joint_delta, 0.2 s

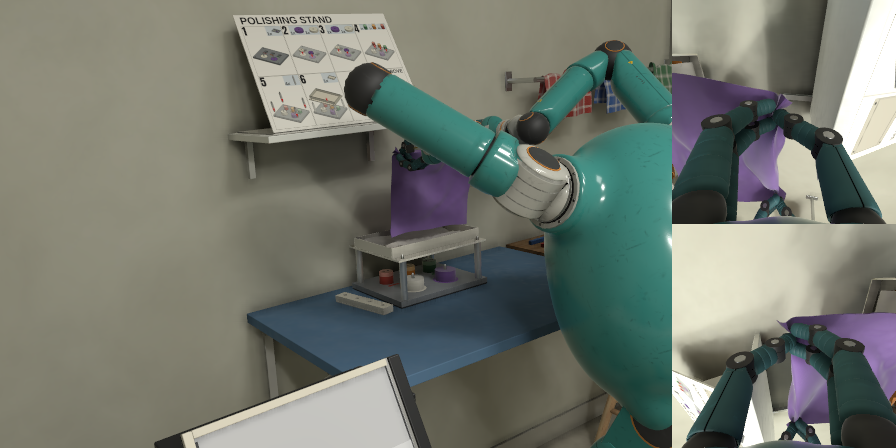R joints 147 53 -106 132 35 -90 -60, 547 -55 390, 99 1 -14, -14 0 -99, 0, tips 0 5 143, 12 15 146, -12 12 145. L joints 145 69 -109 140 -151 85 114, 545 134 387, 99 0 -15, 15 -2 99, 0, tips 0 -4 143, 12 -17 146, -12 -16 146. Torso joints 426. Base. Camera -725 1092 558, 84 -50 -21, -52 -85 -7

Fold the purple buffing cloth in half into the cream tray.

Rt500504498i500495498m500498499 Lt500496498i500504499m500505499 B500500500
